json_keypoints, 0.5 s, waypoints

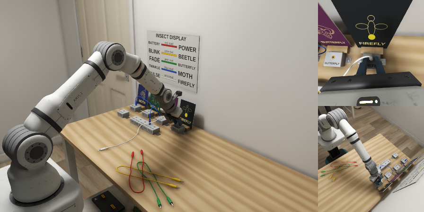R 806 38 870, 54 3 -84, 5 -100 0, 23. Base. Camera -136 -766 1465, 65 66 -37, 71 -71 -1
{"arm": {"points": [740.9, 34.7, 971.4, 804.4, 59.5, 870.3, 806.7, 16.8, 870.4]}, "base": [0.0, 0.0, 0.000]}

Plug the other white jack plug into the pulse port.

{"arm": {"points": [707.6, 50.1, 1016.7, 761.5, 93.7, 910.3, 764.9, 11.0, 910.3]}, "base": [0.3, 0.0, 0.000]}
